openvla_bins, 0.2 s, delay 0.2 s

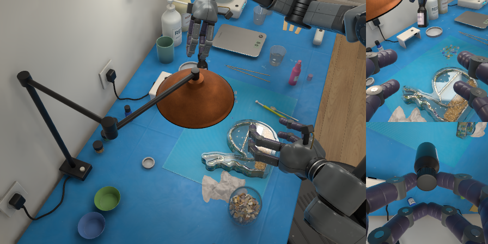R 44 -232 1162, -18 89 41, 13 43 -89, 19, tips 22 -19 174, 22 19 175, -22 6 175, -22 -6 175. L 231 29 931, -39 -42 82, 92 -21 33, 75, tips 22 47 176, 22 -47 175, -22 -47 175, -22 47 175. Camera 1054, -2 -60 -80

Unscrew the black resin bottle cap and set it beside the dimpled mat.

153 147 106 140 131 142 7 128 128 128 128 128 128 128 128 128 128 128 128 130 124 145 124 131 139 127 128 128 128 128 128 128 128 128 128 128 128 128
